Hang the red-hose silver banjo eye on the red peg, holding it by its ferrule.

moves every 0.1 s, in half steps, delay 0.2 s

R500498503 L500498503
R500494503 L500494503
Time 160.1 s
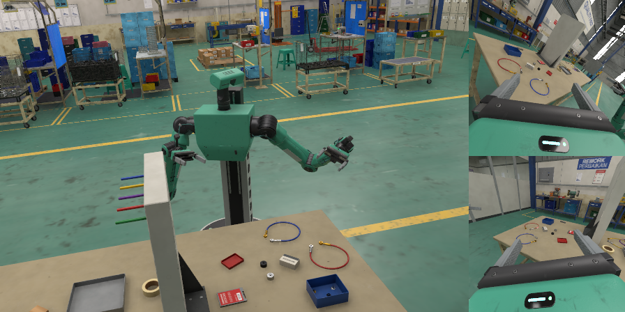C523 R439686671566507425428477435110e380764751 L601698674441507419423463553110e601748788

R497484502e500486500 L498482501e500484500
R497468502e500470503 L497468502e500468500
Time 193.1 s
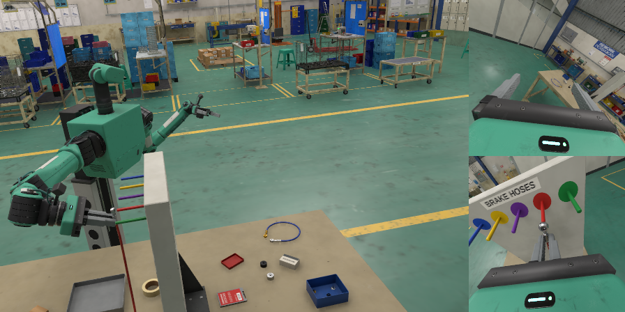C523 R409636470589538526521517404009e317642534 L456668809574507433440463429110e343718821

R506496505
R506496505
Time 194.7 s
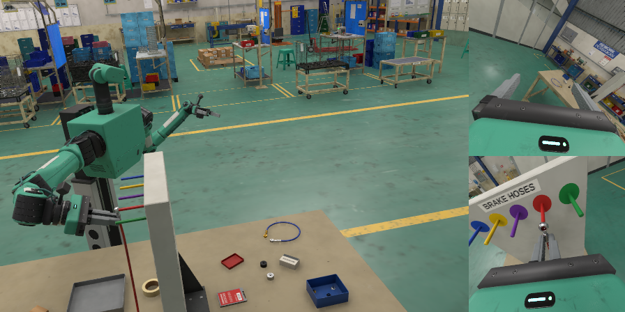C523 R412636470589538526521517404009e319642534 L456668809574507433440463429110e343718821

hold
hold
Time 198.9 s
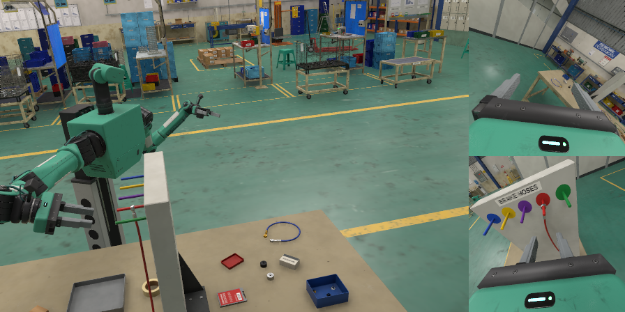C523 R396631466589538526521517404040e315640534 L456668809574507433440463429110e343718821

hold
hold
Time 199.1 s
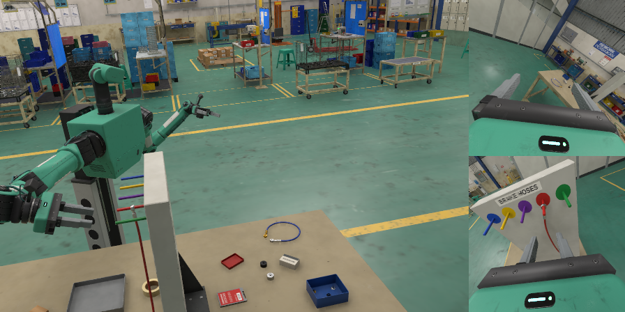C523 R396631466589538526521517404040e315640534 L456668809574507433440463429110e343718821

hold
hold
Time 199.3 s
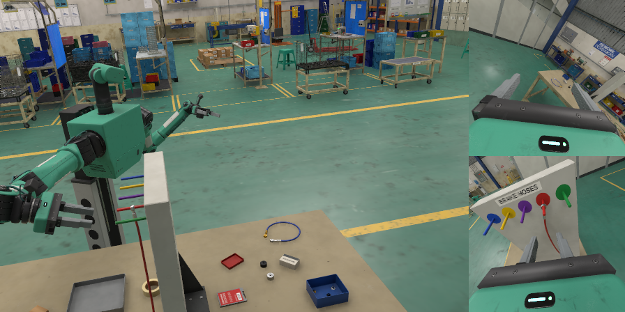C523 R396631466589538526521517404040e315640534 L456668809574507433440463429110e343718821

hold
hold
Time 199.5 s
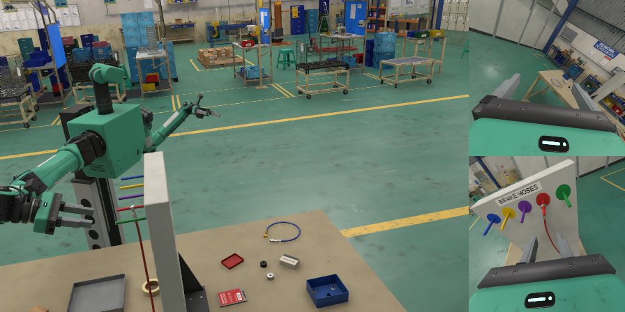C523 R396631466589538526521517404040e315640534 L456668809574507433440463429110e343718821

hold
hold
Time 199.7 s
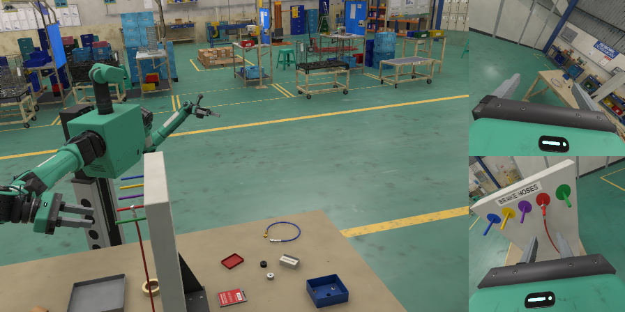C523 R396631466589538526521517404040e315640534 L456668809574507433440463429110e343718821

hold
hold
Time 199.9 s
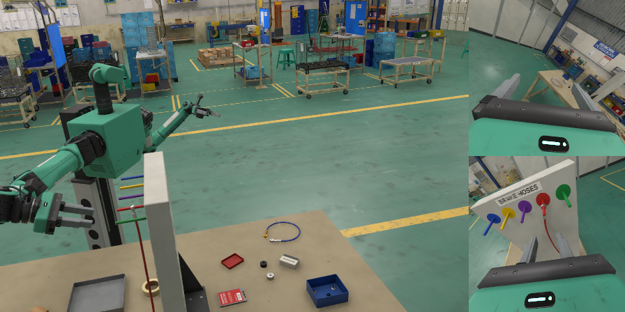C523 R396631466589538526521517404040e315640534 L456668809574507433440463429110e343718821

hold
hold
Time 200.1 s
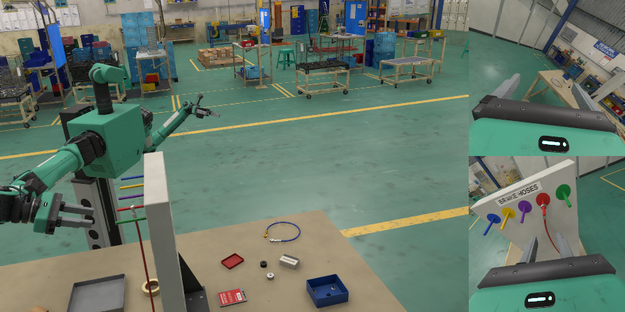C523 R396631466589538526521517404040e315640534 L456668809574507433440463429110e343718821

hold
hold
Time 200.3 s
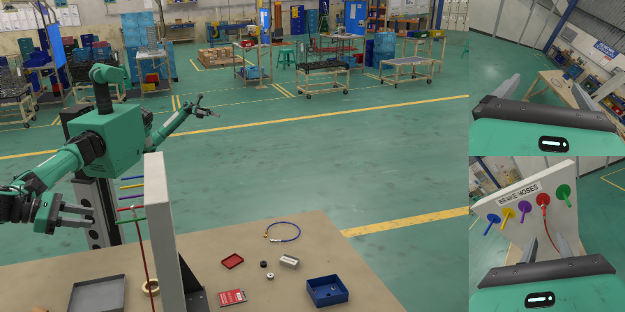C523 R396631466589538526521517404040e315640534 L456668809574507433440463429110e343718821

hold
hold
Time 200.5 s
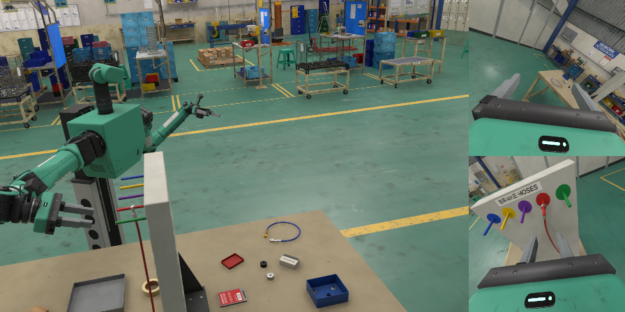C523 R396631466589538526521517404040e315640534 L456668809574507433440463429110e343718821

done
